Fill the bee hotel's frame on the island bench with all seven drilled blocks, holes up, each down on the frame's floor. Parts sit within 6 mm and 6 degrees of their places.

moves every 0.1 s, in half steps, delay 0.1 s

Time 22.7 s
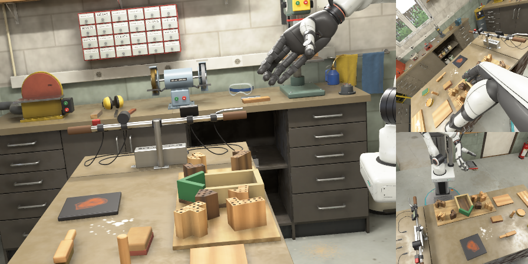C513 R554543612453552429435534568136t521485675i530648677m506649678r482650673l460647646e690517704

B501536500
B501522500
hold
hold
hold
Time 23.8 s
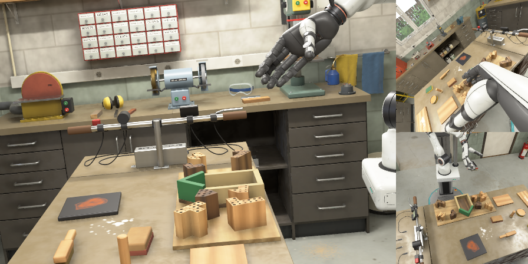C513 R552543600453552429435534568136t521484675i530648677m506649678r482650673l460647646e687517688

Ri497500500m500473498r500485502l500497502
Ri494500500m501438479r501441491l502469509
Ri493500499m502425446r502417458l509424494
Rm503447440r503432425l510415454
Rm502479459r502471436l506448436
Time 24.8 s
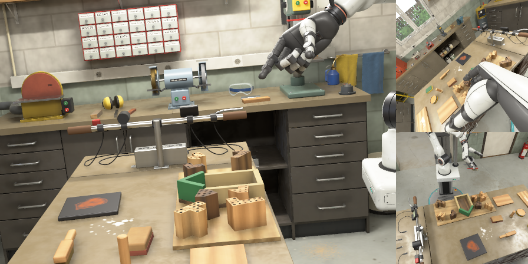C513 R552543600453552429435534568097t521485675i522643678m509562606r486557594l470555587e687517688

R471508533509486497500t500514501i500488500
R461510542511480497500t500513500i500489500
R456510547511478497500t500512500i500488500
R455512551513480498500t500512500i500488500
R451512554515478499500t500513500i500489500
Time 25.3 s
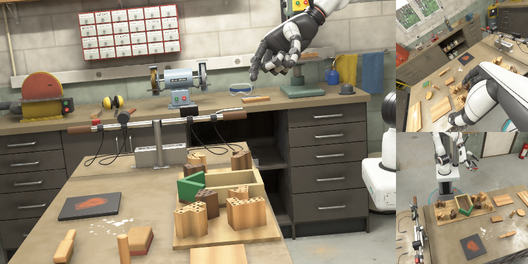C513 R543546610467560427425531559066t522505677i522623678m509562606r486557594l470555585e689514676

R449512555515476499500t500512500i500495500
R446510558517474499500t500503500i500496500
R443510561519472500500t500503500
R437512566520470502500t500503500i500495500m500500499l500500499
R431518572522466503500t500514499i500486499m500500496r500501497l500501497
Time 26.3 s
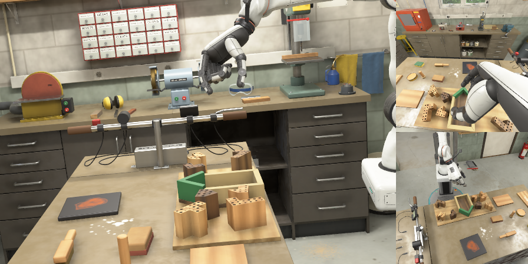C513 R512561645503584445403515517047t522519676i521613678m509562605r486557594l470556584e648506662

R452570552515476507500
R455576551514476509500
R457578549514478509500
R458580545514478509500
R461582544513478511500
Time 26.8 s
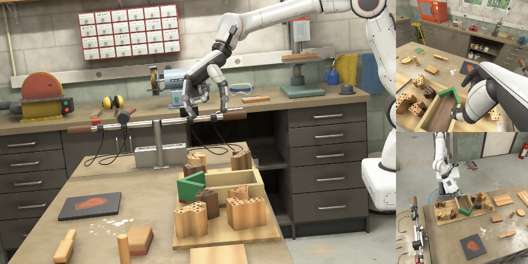C513 R499581660510591459401509495047t522519676i521613678m509562605r486557594l470556584e627510667

R463586543512480510500
R464584541510482509500
R466580540510482509500
R467578538512482510500
R474562529508486509500
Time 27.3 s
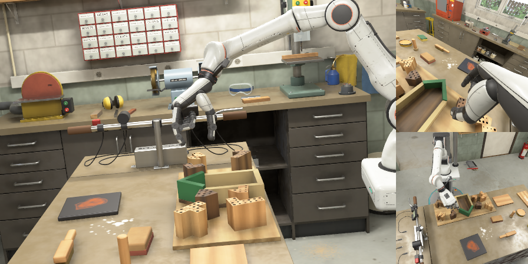C513 R488605672510595470403503475047t522519676i521613678m509562605r486557594l470556585e610518674

R483544522506490506500
R492522512505494506500
R499506502
R503500499
hold
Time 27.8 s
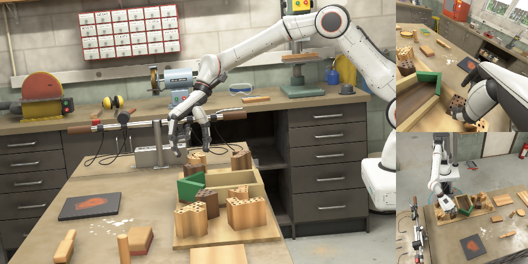C513 R484614677508596475405500469047t522519676i521613678m509562605r486557594l470556585e603522677

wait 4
R504496501
hold
hold
hold
R507506504500502500500
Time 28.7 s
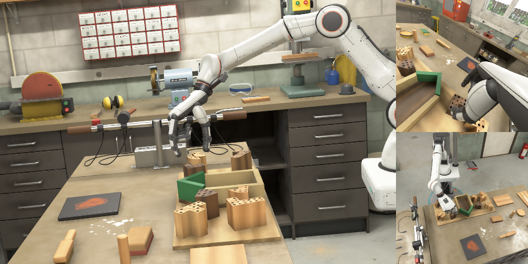C513 R485613677508596475405500469047t522519676i521613678m509562605r486557594l470556585e604522677

R508516507
R506528506
R503538503
R504544501
R502542501500502500500t499505500i500497500
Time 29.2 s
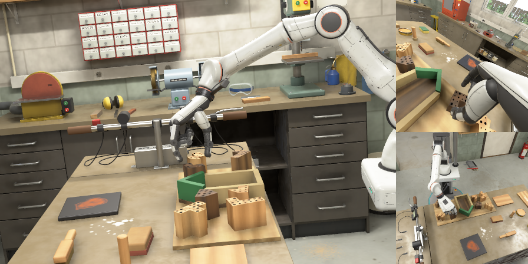C513 R485619678508596475405500470047t522519676i521613678m509562605r486557594l470556585e603523678

R502532501t499511500i500492500
R502520501t500514500i500488500
R502508501t500505500i500493500
Rt501505499i501495499m500500499r500500499l500500499
Rt501517497i502483497m500500496r500500496l500500496
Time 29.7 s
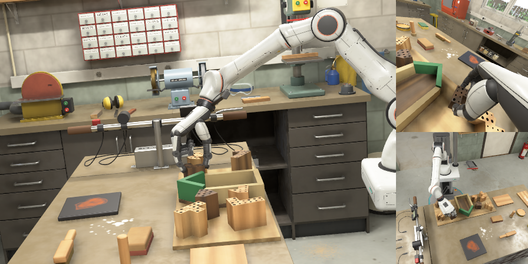C513 R485627678508596475404500470034t521529677i521606678m509561605r486557594l470556585e601525678

Rt502529493i503472493m500500495
R504496499t502529493i503471493m500500495r500500496l501501496
R508486496499506497500t503533492i504468492m500500495r500500496l501501496
R511472493497514495500m500500496r500501496
R519454487498524493500m500500496r500501496l500501497
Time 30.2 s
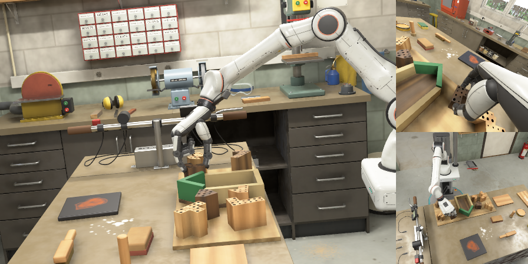C513 R486627677508596474404501472031t521531676i521604678m509562598r486557588l470557579e601524678

R527442481499532489500m500500496r500501496l500501497
R528436477500538487500m500500496r500501496l500501497
R528442477502540488500m501501496r499501496l500501497
R530456478504540489500
R530472478504540489500m500502498r499502498l500501498
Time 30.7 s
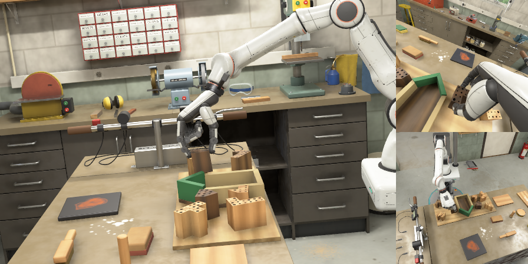C513 R492613672509595470401510503031t521531676i521604678m509562592r486558582l469558574e615515671

R528486479504538489500
R528496479505538491500
R528498479507538492500
R528498479506536494500
R528498479508536494500
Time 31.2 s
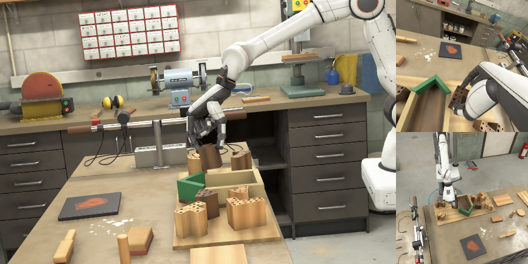C513 R499609666505595470410518539032t521531676i521604678m509564590r485560580l469559572e625510665

R529498480508538494500
R530498478509542497500
R531498476509544499500
R533498475511546499500
R533498475510546501500
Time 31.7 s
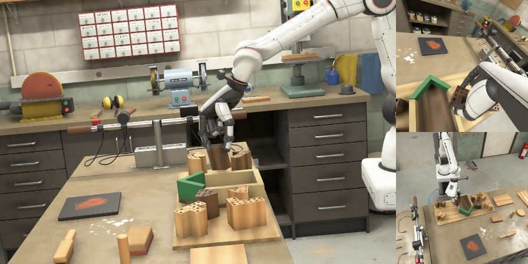C513 R506609661497597475432516571032t521531676i521604678m509564590r485560580l469559572e632508660

R536500474510548503500
R536500474511548504500
R534498471511546506500
R534500473508546509500
R533502475508542509500
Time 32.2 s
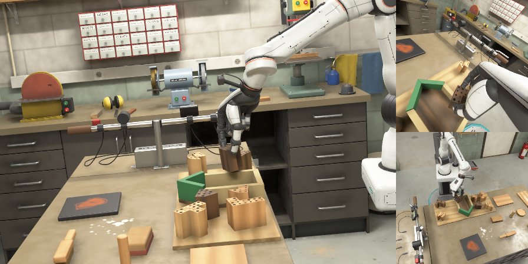C513 R514609654484598488469506595032t521531676i521604678m509564590r485560580l469559572e634508656

R531502476508538509500
R524506483504528508500
R518510489503518505500
R509508497502510501500
hold
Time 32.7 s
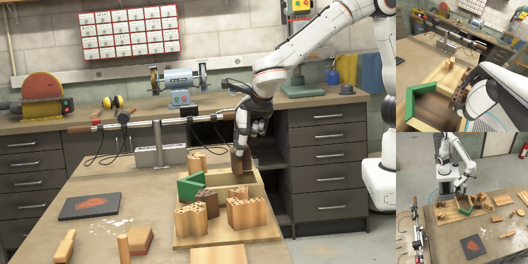C513 R520610649473596499498500600032t521531676i521604678m509564590r485560580l469559572e632509652

hold
hold
hold
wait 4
R501500503
hold
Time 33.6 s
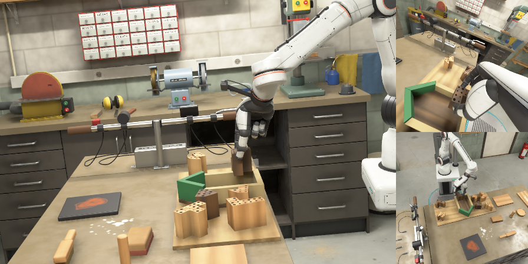C513 R521611649473596501501500600032t521531676i521604678m509564590r485560580l469559572e631509652

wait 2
R504500501498500499500
R504504499
R504506499498500499500
R502510501
R503514503
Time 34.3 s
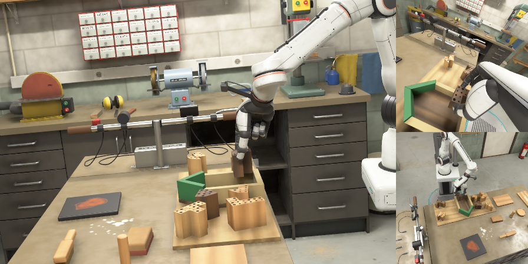C513 R521612648474596500501501600032t521531676i521604678m509564590r485560580l469559572e630509651

R505520506
R505524506
R505528504
R503528503
R503526503
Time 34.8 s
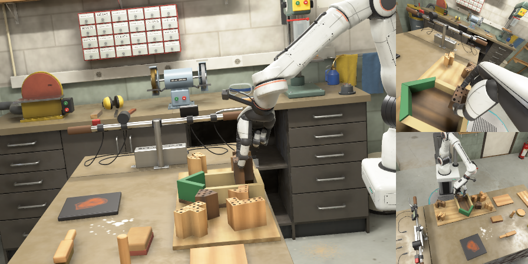C513 R522618649474597500501501600032t521531676i521604678m509564590r485560580l469559572e628510651

R501520503
R501514503
R502506501
R504504501
hold
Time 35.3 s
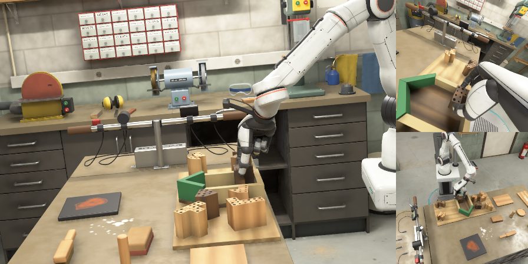C513 R522624649474597500501501600032t521531676i521604678m509564590r485560580l469559572e626510650

R501500503
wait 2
Rt501524495i503476495m500500499r500501499
R501500503t500508499i501492499m500500499r500501500
Rt500499500i500501500m500500501r500499500
Rt500499500i500501500m500500501r500499500
Rt500499500i500502500
Rt500498500i500502500
Rt500495500i500504500m500499502r500500502l500499502
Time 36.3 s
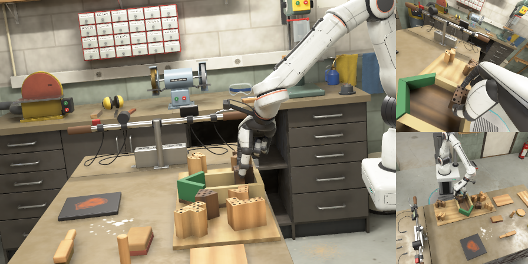C513 R522625649474597500501501600036t521528677i521607678m509564590r486559580l469559572e626511650

R502492501t500495500m500499507r500499505
R502480501t500497500i500501500m500500508l501497507
R499468497498492499500m500500509r500498509l501498505
R494462492499482496500i500501500m500499507r500499507l502497505
R490472484501472492500t500496500i500504500m500499506r500499506l501498504
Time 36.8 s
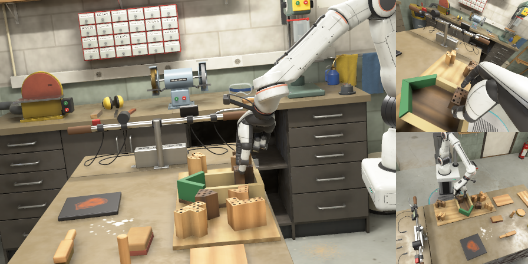C513 R521620648475597498497501600042t521523677i521610678m509563600r486557588l469556579e628510651

R484486476501462490500r500500503
R483494474501456490500m500500502r500500503l501500502
R483496474501454490500i500501500l501501502
R483498474501452490500
R481498473501452490500l500501502
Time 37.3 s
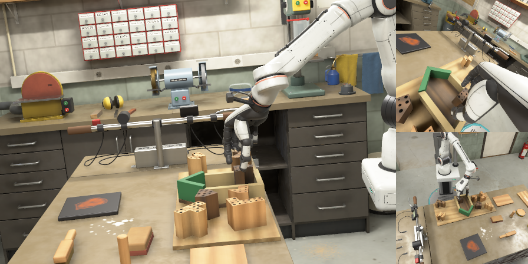C513 R517617641487599492460502592047t521519677i521613678m509562605r486557594l470555583e631509652

R482498471501452490500
R483498469501450490500
R482498471501452492500
R482498471502450492500
R484498470502450492500
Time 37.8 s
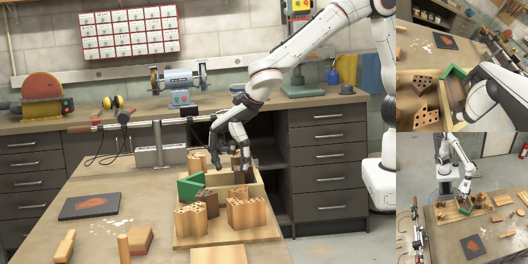C513 R512617633501600492424506564047t521519677i521614678m509562605r486557594l470556585e630509653

R484498470502452494500
R483498469502450494500
R483498469502450494500
R483498469501450496500
R484498470503450499500
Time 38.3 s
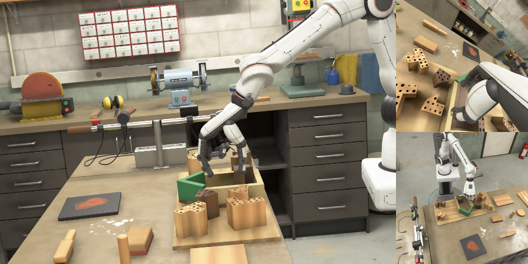C513 R508617624511599499403511523047t521519677i521614678m509562605r486557594l470556585e626510652

R485498468503450499500
R487498469501450498500
R486498470500450500500
R486498470499450502500
R487500469501450503500
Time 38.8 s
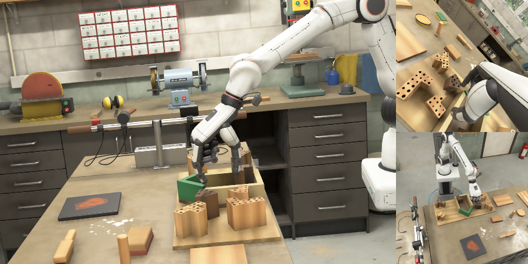C513 R503617616511599508404512476047t521519677i521614678m509562605r486557594l470556585e621512651

R487498469501448503500
R489498469499450502500
R489498469499450502500
R489498469499448504500
R488498471496448505500
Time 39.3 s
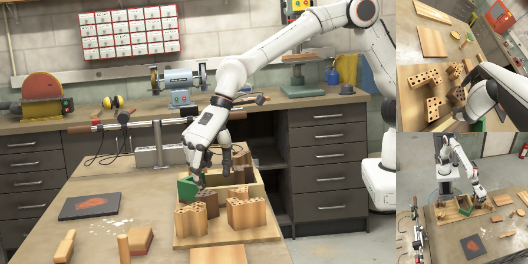C513 R499617608503599515426512434047t521519677i521614678m509562605r486557594l470556585e614515650

R490498474496450505500
R490500472498450506500
R491500470496450507500
R490498472496450507500
R490498474496450507500
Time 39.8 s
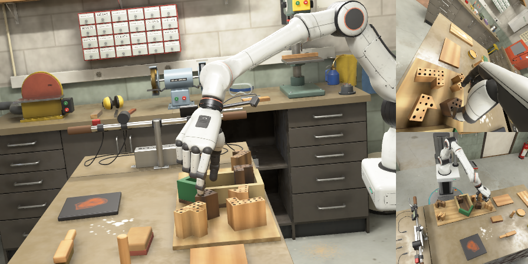C513 R494617599490599512465508407047t521519677i521614678m509562605r486557594l470556585e605520649

R490500474496450507500
R490500474493452508500
R490498474493452508500
R489500475495450509500
R487500475493450510500
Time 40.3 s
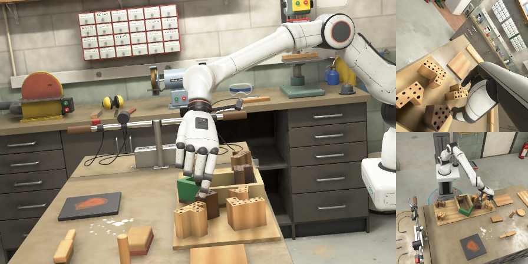C513 R490617591478597501511504401047t521519677i521614678m509562605r486557594l470556585e595528647

R487500475493452510500
R486500477493452510500
R486504477493454508500
R486508479491456508500
R491514482494466506500
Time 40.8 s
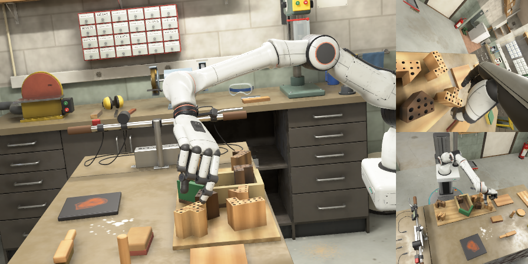C513 R486618583472594483554501416047t521519677i521614678m509562605r486557594l470556585e583542644

R495518490494476505500
R497512495497486503500
hold
R502498501
hold
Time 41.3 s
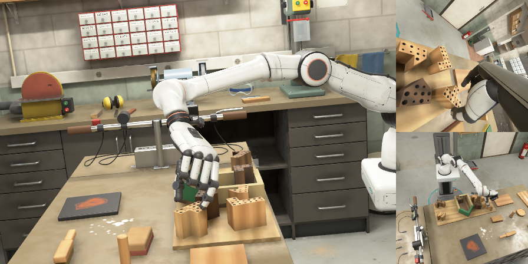C513 R484621580472593475567501426047t521519677i521614678m509562605r486557594l470556585e577553642

hold
R506504502
R506512500
R506520500
R504524501t500503500i500497500
R501522503t500509500i500492500
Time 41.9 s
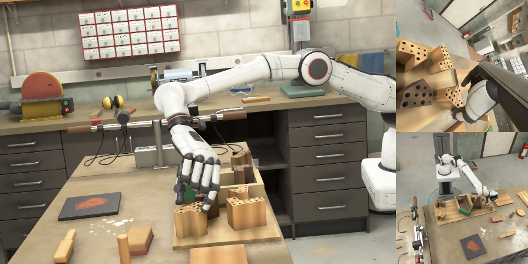C513 R485624580472593475567500425047t521519677i521614678m509562605r486557594l470556585e577552642

R501514503t500512500i500488500
R504506501t500511500i500489500
Rt501506499i501494499m500500499r500500499l500500499
Rt502517496i502483496m500500496r500500496l500500496
Rt503529493i504472493m500500495l501501496
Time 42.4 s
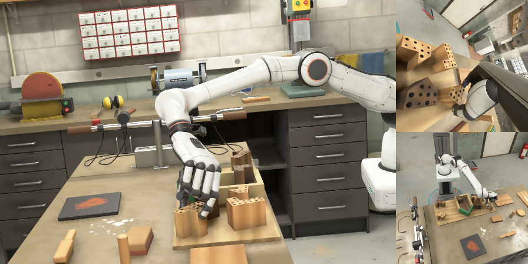C513 R485628580472593475567500425034t521528677i521604678m509562605r486557594l470556585e577553642

R503496503500502500500t502531492i503471492m500500495r500500496l501501496
R506484508501508498500t502533492i503468492m500500496r500500496l501501496
R512470514503516497500i504468492m500500496r500500496
R522448524508528496500m500500496r500501496l500501497
R528430532510540495500m500500496r500501496l500501497
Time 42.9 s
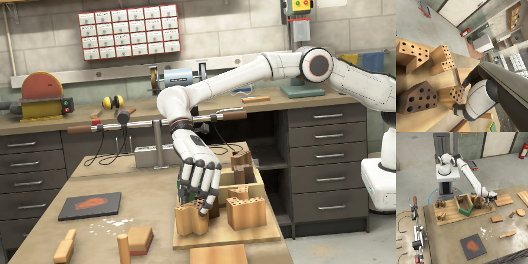C513 R485625581472593478562500421032t521530676i521603678m509562597r486557587l470557578e579548643

R530418537512546495500m500500496r500501496l500501497
R532422539512550495500m500500496r499501496l500501497
R534436538511552497500
R532454538511550497500m500501497r499502498l500501498
R530474539511550499500
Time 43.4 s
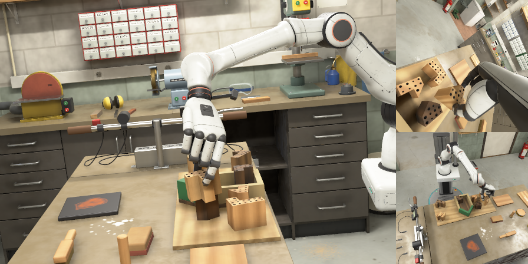C513 R493607592471596501523507403032t521530676i522603678m509562591r486558581l469559573e599526647

R530488539510552501500
R532496539510552503500t503532492m500501499r500502499
R532496539508552502500
R532498539507552504500
R530498539506550506500
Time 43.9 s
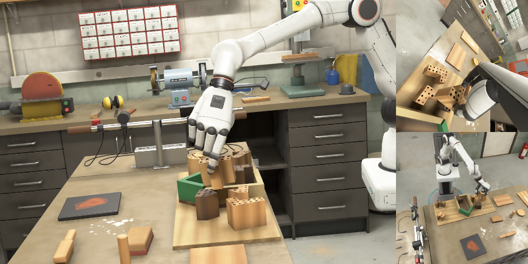C513 R501604604477595522474516405033t521530676i522603678m509564589r486561579l469559572e617514650

R530496539506550506500
R529496541506548506500
R528498538506546508500
R527498540504546508500
R527498540503546509500
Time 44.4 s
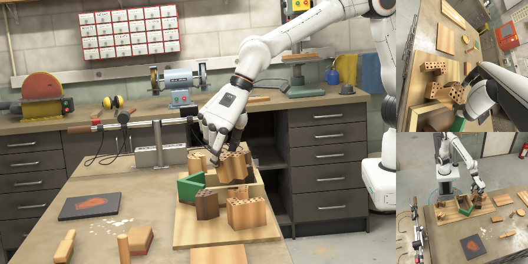C513 R509604615485593534433516427033t521530676i522603678m509564588r486561579l469559572e631509653

R526498542503546509500
R528498543503546509500
R528496545501546509500
R530498545501546511500
R529498547501544511500t504533492
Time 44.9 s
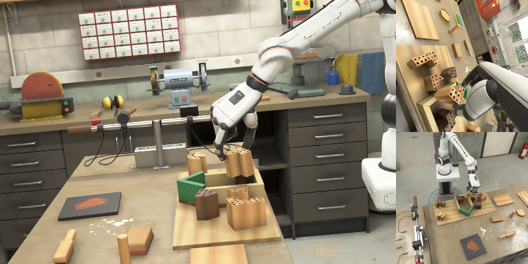C513 R516604626494592539408510463033t521530676i522603678m509564588r486561579l469559572e640507656

R528498545499542508500
R525498540499538508500
R519504531500528506500
R512508523501518503500
R506506514502510501500
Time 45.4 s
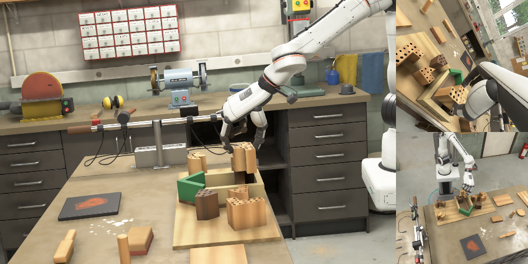C513 R523604636499593537400500497033t522530677i522603678m509564588r486561579l469559572e646506658

hold
hold
hold
hold
hold
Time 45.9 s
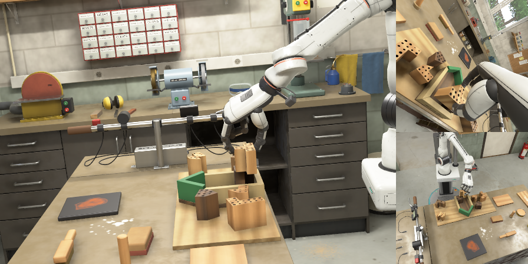C513 R524605637500593538400500501033t522530677i522603678m509564588r486561579l469559572e645506658

hold
R503502505
R502504507499500497500
R500506506
R499508504
R501516503
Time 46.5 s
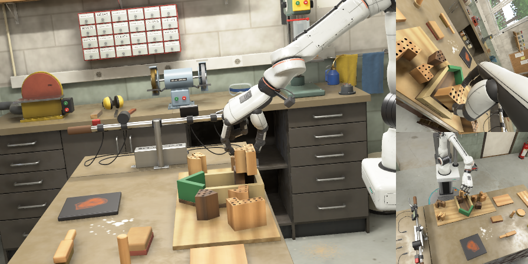C513 R524607638501593537400501501033t522530677i522603678m509564588r486561579l469559572e645506657

R501518503
R499520504
R499520504
R501522503
R502522501
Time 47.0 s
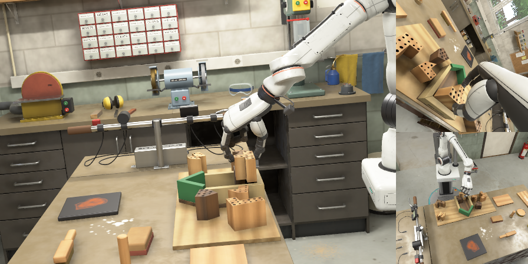C513 R523612639502593537400501501033t522530677i522603678m509564588r486561579l469559572e642506656

R504526501
R504530501
R504532501
R503530503
R503522503
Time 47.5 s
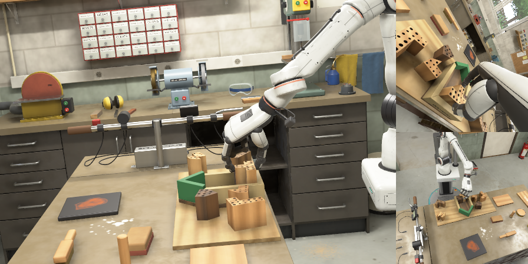C513 R524621639501593538400501501032t522530677i522604678m509564588r486561579l469559572e639507655

R504514501
R502508501
R502506501
hold
R503500503
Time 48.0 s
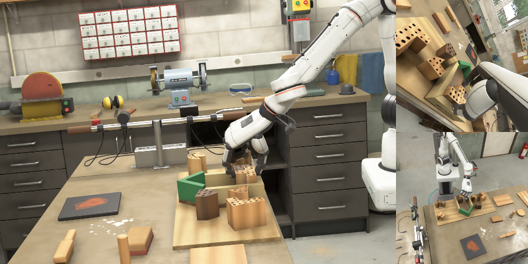C513 R524624639501593537400501501032t522530677i522603678m509564588r486561579l469559572e637507654

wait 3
R502500501t501516497i501483497
Rt500499500i500499500
Ri500501500
Rt501499500i501501500
Rt500499500i500501500
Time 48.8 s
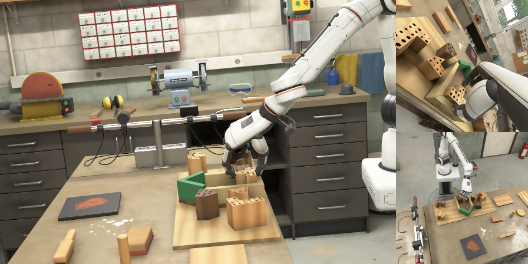C513 R524625639501593537400501501036t522528677i522606678m509564588r486561579l469559572e637507654

Rt500498500i500502500
Rt500494500i500505500m500498506r500498505l501498504
R501492503t500496500i500504500m500497510l500498504
R501480503t499499500i499500500m500497511r500498509l501497508
R495468496498492499500t499497500i499502500m500500509r500498507l500499505
R487462488494484498500m500501506r500500505l501500504
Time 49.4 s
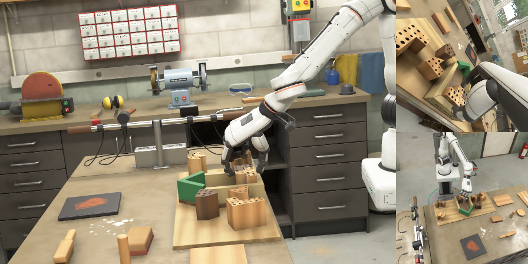C513 R524622638501593537400501501040t521524677i521610678m509560600r486558587l469556579e638507654

R478468478493474496500i500502500m500501504r500500503l501500502
R471482474492466493500r500500503l501500502
R467494473490462493500l500500502
R469498473488464492500r500499502l500500502
R472498476489466494500
